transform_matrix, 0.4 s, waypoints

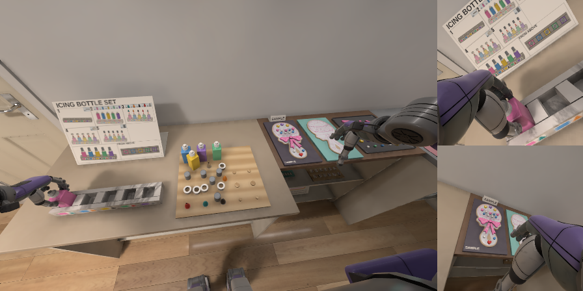R 332 -450 1061, 0 0 -100, 88 -48 0, 96, tips 15 -12 123, 21 106 124, 4 106 125, -13 107 122. L 388 534 906, 0 0 -100, -100 4 0, 38, tips 15 -19 124, 24 -72 125, 6 -73 125, -10 -43 55. Base. Camera 84 -12 1430, 65 -10 -75, -15 -99 0
right matrix: 0.482 0.876 -0.003 0.332 0.876 -0.482 0.003 -0.450 0.002 -0.004 -1.000 1.061; gripper: 0.096; thumb: 0.015 -0.012 0.123; index: 0.021 0.106 0.124; middle: 0.004 0.106 0.125; ring: -0.013 0.107 0.122
left matrix: -0.035 -0.999 0.000 0.388 -0.999 0.035 0.003 0.534 -0.003 0.000 -1.000 0.906; gripper: 0.038; thumb: 0.015 -0.019 0.124; index: 0.024 -0.072 0.125; middle: 0.006 -0.073 0.125; ring: -0.010 -0.043 0.055
base: 0.000 0.000 0.000

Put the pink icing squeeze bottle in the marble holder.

right matrix: 0.482 0.876 -0.002 0.332 0.876 -0.482 0.003 -0.450 0.002 -0.004 -1.000 1.062
left matrix: -0.036 -0.999 -0.001 0.388 -0.999 0.036 0.003 0.534 -0.003 0.001 -1.000 0.915; gripper: 0.055; thumb: 0.015 -0.009 0.124; index: 0.024 -0.083 0.125; middle: 0.006 -0.083 0.126; ring: -0.010 -0.042 0.060
